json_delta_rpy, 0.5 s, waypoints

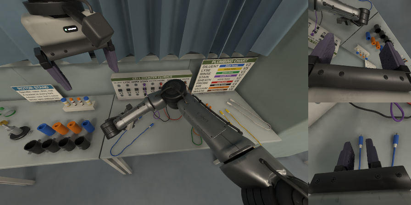R 571 -190 84, 28 -81 -52, -94 -34 1, 27. L 471 -76 478, 0 0 -100, 0 100 0, 94. Base. Camera 220 -51 604, 51 -44 -74, -65 -76 0

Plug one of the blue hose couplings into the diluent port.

{"right": {"position": {"x": 17.3, "y": -32.1, "z": -43.8}, "rotation": {"roll": -1.1, "pitch": -0.8, "yaw": -9.1}}, "left": {"position": {"x": 0.2, "y": 0.0, "z": -0.4}}, "base": {"forward": 0.2, "left": 0.5, "turn_left": 0.0}}
